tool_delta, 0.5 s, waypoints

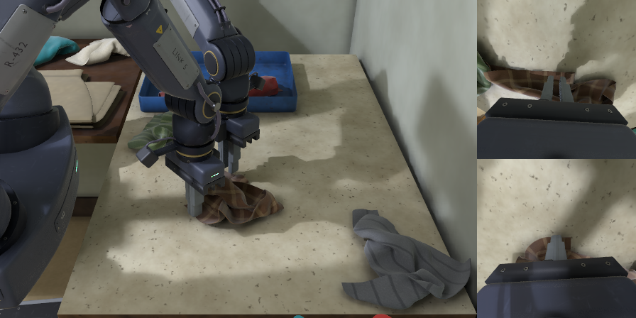R -79 597 668, -4 100 -4, -66 0 76, 0. L -18 577 775, -1 100 -1, 74 0 -67, 12. Base. Camera 611, 0 59 81, 100 0 0

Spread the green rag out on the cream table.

R501500503500500500504 L499498518500502500491
